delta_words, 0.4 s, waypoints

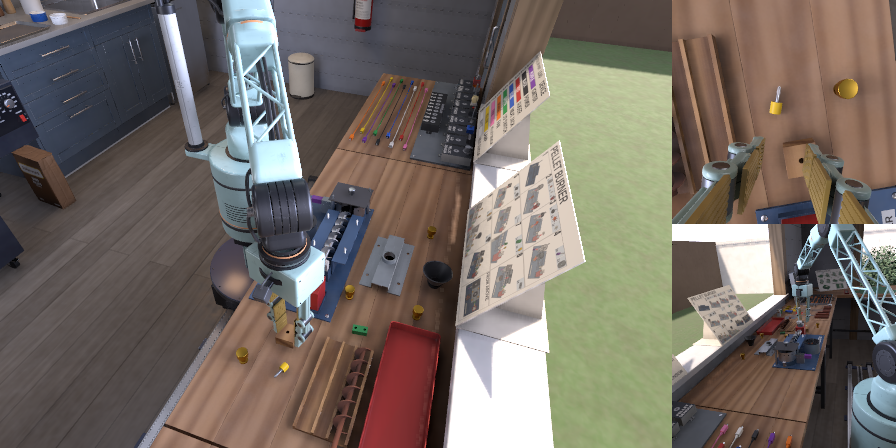R -73 733 485, -1 100 2, -81 -1 58, 45. Base. Camera 823, 2 66 75, 100 -3 0

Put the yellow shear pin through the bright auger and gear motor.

R left 13 down 45 near 47 tipnear 2 cw 3 B500500500
